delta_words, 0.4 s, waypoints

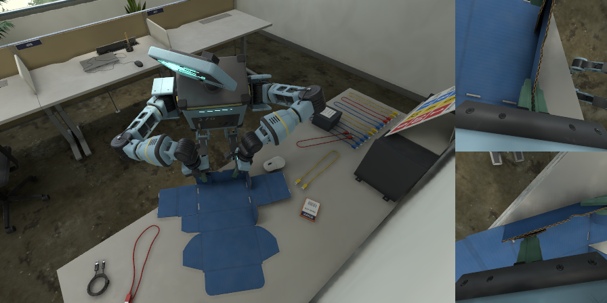R -135 846 595, 25 97 3, 96 -25 12, 0. L 0 866 633, -35 93 -7, -12 2 99, 3. Base. Camera 912, -3 74 67, 100 4 0

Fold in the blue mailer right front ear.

R left 29 up 12 near 33 ccw 1 open 1 L right 0 tipaway 0 close 2 B500500500
